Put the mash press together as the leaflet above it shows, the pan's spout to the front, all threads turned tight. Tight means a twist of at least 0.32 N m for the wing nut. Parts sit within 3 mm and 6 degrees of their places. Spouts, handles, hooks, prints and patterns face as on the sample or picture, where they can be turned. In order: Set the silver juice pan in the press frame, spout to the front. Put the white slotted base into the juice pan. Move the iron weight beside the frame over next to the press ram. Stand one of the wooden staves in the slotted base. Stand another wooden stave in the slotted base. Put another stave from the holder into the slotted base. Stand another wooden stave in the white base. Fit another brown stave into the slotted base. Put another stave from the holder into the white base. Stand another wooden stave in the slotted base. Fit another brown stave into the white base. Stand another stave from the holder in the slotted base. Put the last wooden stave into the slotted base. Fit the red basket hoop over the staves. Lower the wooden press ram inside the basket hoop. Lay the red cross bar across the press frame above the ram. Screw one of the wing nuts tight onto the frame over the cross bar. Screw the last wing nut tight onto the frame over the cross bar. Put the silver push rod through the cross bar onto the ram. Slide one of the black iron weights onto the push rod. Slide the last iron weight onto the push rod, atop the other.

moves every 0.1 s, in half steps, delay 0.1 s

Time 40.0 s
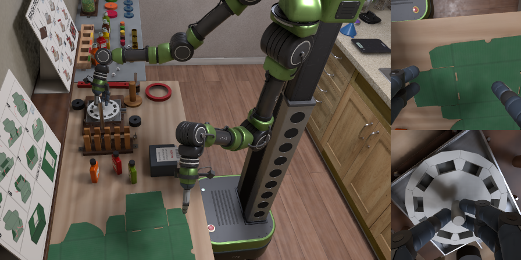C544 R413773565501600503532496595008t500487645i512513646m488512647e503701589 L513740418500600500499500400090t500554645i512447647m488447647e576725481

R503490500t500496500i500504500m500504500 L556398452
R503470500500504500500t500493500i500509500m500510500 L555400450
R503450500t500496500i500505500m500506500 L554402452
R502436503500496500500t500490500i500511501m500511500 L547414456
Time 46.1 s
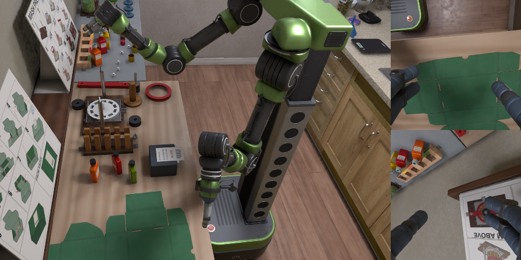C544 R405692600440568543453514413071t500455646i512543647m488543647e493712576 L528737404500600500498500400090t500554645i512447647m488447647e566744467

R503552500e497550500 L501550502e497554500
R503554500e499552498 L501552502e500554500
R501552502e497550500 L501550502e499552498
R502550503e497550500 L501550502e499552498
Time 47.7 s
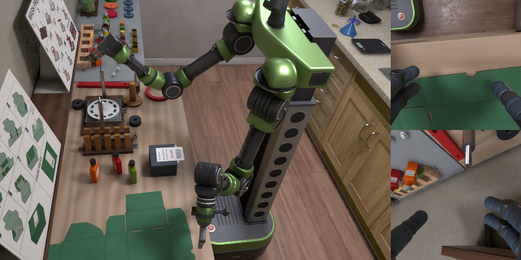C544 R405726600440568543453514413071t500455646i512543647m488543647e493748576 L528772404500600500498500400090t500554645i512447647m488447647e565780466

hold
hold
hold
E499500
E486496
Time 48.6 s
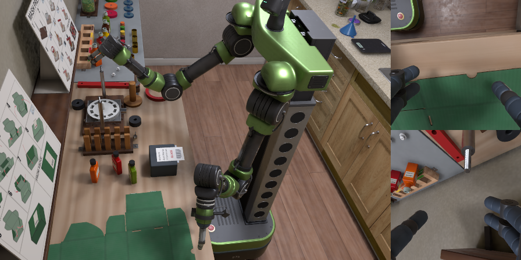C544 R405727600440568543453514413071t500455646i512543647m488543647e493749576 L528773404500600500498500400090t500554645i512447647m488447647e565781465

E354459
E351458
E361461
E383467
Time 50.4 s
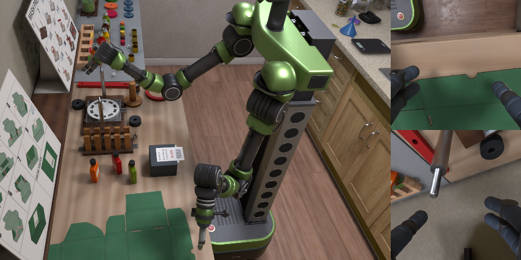C544 R397740592442576530467513406071t500455646i512543647m488543647e493749576 L528773404500600500498500400090t500554645i512447647m488447647e565781465

R434612440490460476500
R435614444490458478500
R446620464485454481500
R457626486481452482500
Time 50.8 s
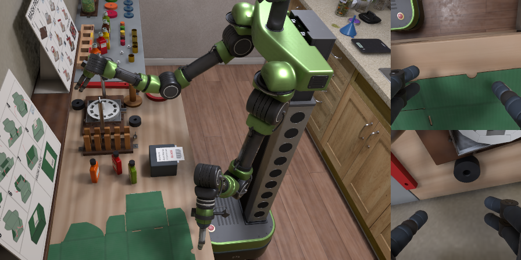C544 R386758582449585514491511401071t500455646i512543647m488543647e491746576 L528773404500600500498500400090t500554645i512447647m488447647e565781465

R466618504481458480500
R470598511485470481500
R480562509490482486500
R491532504496492493500
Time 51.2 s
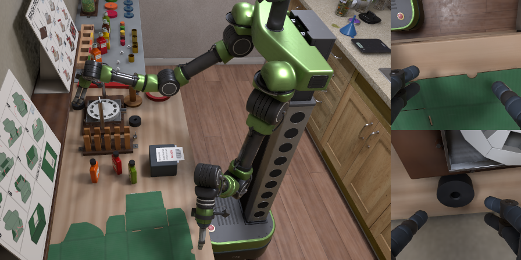C544 R380777581458591496513501401071t500455646i512543647m488543647e489746580 L528772404500600500498500400090t500554645i512447647m488447647e565781465

hold
hold
hold
hold
hold
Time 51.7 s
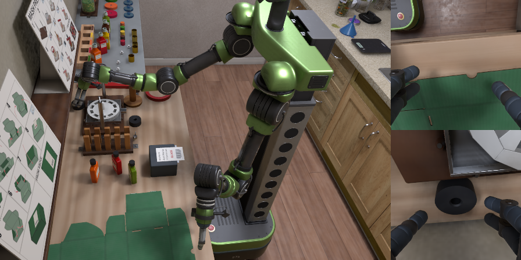C544 R379780581460591494515500401071t500455646i512543647m488543647e488744581 L528773404500600500498500400090t500554645i512447647m488447647e565781465

R500498502
R500496502
hold
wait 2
R502516500
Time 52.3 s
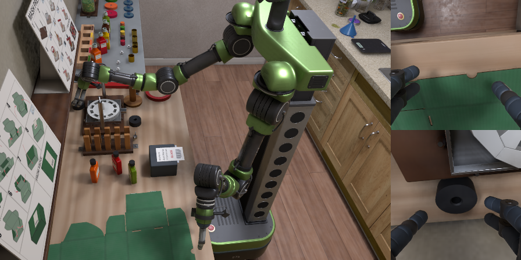C544 R379780581460591494515500401071t500455646i512543647m488543647e488744581 L528773404500600500498500400090t500554645i512447647m488447647e565781465

R502532500
R502546500
R502546501
R502532501
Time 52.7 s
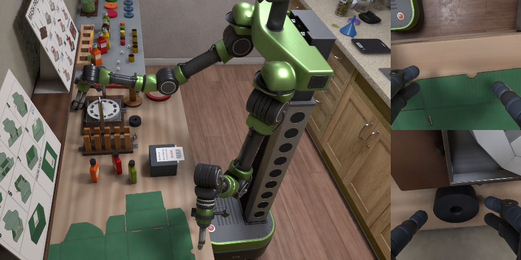C544 R379785581460592494515500401071t500455646i512543647m488543647e488744581 L528773404500600500498500400090t500554645i512447647m488447647e565781465

R502516501
hold
Rt500504500i500496500m500496500
Rt500505500i500495500m500495500
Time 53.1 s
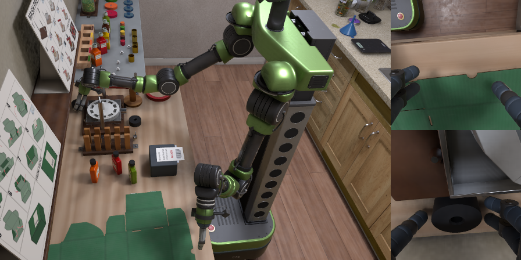C544 R379788581460591494515500401070t500456646i512543647m488543647e489745581 L528772404500600500498500400090t500554645i512447647m488447647e565781465

Rt500505500
Rt500505500i500495500m500495500
Rt500505500i500495500m500495500
Rt500505500i500495500m500495500
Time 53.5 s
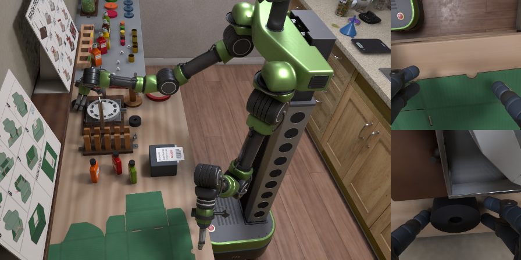C544 R379788581460591493515500401061t500462646i512542646m488538647e489745581 L528773404500600500498500400090t500554645i512447647m488447647e565781465

Rt500501500i500500501m500495500
Rt500499500i500500501m500494499
Rt500504499i500496500m500497499
Rt500514497i500490499m500492498
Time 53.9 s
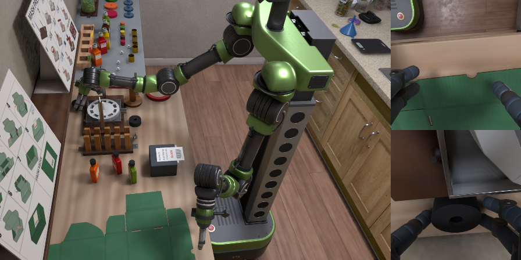C544 R379788581460591493515500401057t500463646i512542647m488533647e489745582 L528773404500600500498500400090t500554645i512447647m488447647e565781465

Rt500523494i500483497m500487497
Rt500522494i500482497m500483496
Rt500521494i500485498m500477495
R503490503t500520495i500485498
R503482503
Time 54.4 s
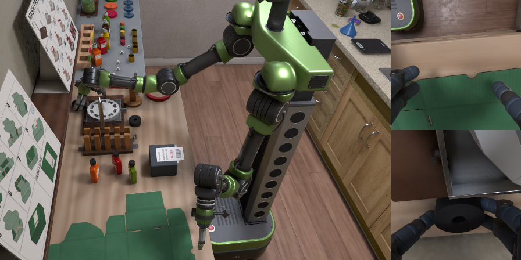C544 R379788581460591493515499401049t500469644i512537646m488535647e489745582 L528773404500600500498500400090t500554645i512447647m488447647e565781465

R502480501
hold
hold
hold
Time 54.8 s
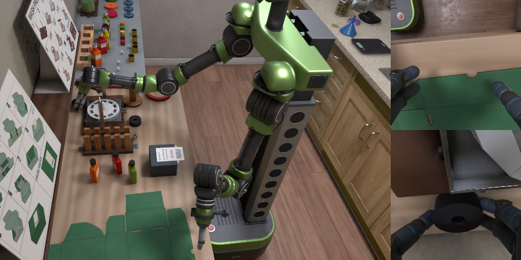C544 R379786581460592494515500401049t500468645i512536646m488534647e489745581 L528773404500600500498500400090t500554645i512447647m488447647e565781465

R502492501
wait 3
R504492501
hold
hold
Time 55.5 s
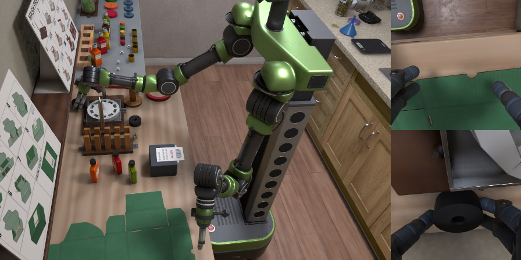C544 R379785581460591494515500401049t500468645i512536646m488534647e489745581 L528773404500600500498500400090t500554645i512447647m488447647e565781465

hold
R514470490500496500500
R528442479500492502500
R547414466500488502500
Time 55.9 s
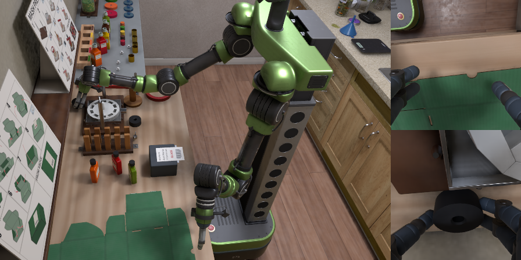C544 R379784580460591494516500401049t500468645i512536646m488534647e489745581 L528773404500600500498500400090t500554645i512447647m488447647e565781465

R566402459502484500500
R586402456501478498500
R602410463501474498500
R619424471499470496500
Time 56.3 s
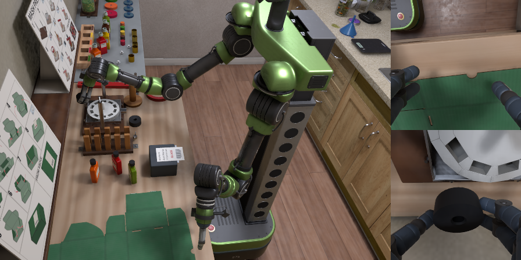C544 R390769573461591491526501403049t500468645i512536646m488534647e493751579 L528773404500600500498500400090t500554645i512447647m488447647e565781465

R629438481499468496500
R637462489499466496500
R642484492501464496500
R644508498502462500500
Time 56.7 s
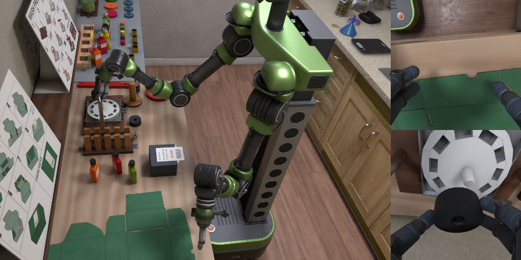C544 R411760570464592484543501409049t500468645i512536646m488534647e503760579 L528773404500600500498500400090t500554645i512447647m488447647e565781465

R640526501501462504500
R638542508499460506500
R635550512498458509500
R632552517497454505500
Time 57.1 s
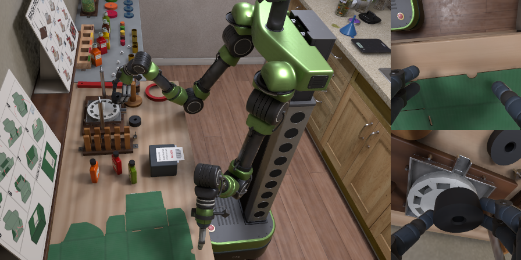C544 R433764570466591477561502421049t500468645i512536646m488534647e520773583 L528773404500600500498500400090t500554645i512447647m488447647e565781465

R630550520496450499500
R627548523497446495500
R621550524498444492500
R602554522501452494500
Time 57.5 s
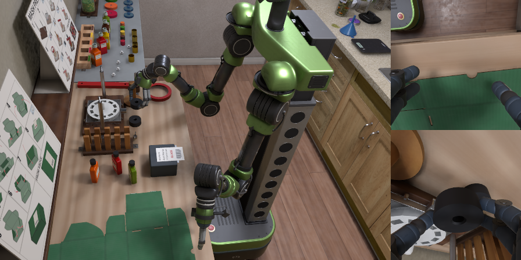C544 R454773573474591467581501441049t500468645i512536646m488534647e542782590 L528773404500600500498500400090t500554645i512447647m488447647e565781465

R577554518501462496500
R546540511501478498500
hold
R509506502500496498500
